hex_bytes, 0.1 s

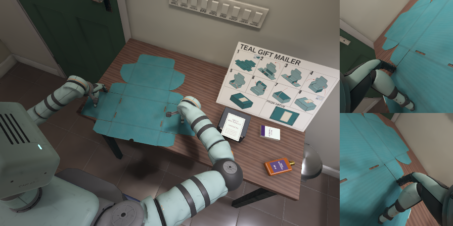R 80 869 493, 0 100 -9, 5 9 99, 81, tips 13 -10 103, 18 89 104, 4 89 105. L -318 869 573, -3 100 -9, -33 -10 -94, 81, tips 13 10 103, 18 -89 104, 5 -89 106. Base. Camera 1686, 2 87 49, 100 -2 0

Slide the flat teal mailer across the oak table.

83C7468137F680E84C0008008008008008008008008008007EC8508038007FB84F0008008008008008008007F38037F4800800800
